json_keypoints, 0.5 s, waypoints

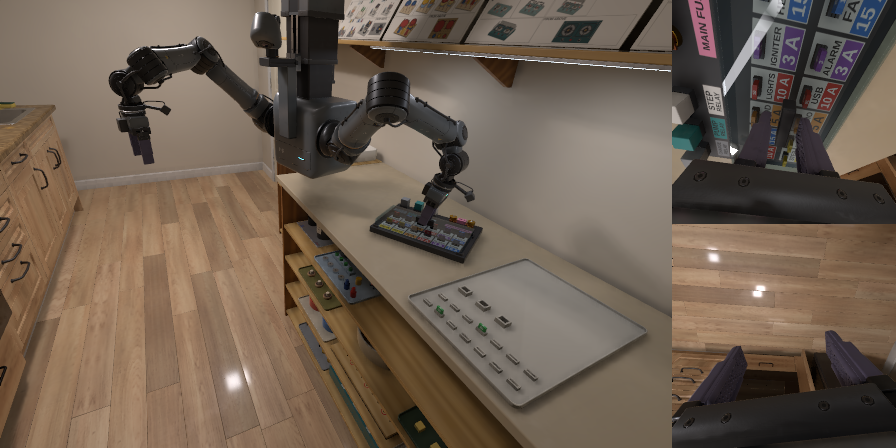R 566 -113 233, 0 0 -100, 0 100 0, 94. L -82 508 74, 6 -24 -97, 97 26 0, 31. Base. Camera 813 1037 572, -60 -64 -47, -75 66 5
{"right": {"points": [565.6, -113.1, 353.0, 565.6, -170.1, 233.0, 565.7, -56.1, 233.1]}, "left": {"points": [-90.1, 536.0, 190.6, -57.5, 514.3, 74.3, -107.2, 501.0, 74.2]}, "base": [0.0, 0.0, 0.000]}

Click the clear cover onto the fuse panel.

{"right": {"points": [565.6, -112.9, 352.4, 565.5, -169.9, 232.4, 565.6, -55.9, 232.4]}, "left": {"points": [-87.2, 527.7, 242.3, -35.3, 511.6, 126.0, -123.6, 487.9, 125.8]}, "base": [0.2, -0.1, 0.000]}
